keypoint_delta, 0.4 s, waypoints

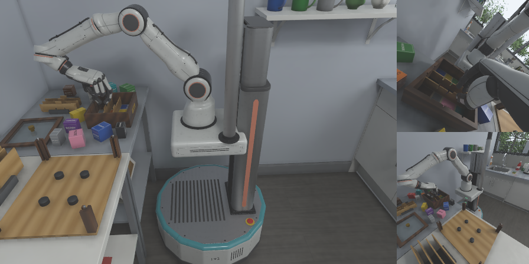R -462 558 1122, 18 98 1, 98 -18 6, 11, tips 21 50 176, 34 83 178, 9 83 178, -14 57 89, -30 54 80. Base. Camera 1441, -1 55 83, 100 1 0

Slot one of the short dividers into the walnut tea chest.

R431461531495499504479502527t500500501i500500500m500500500r500500504l500500503 B500500500
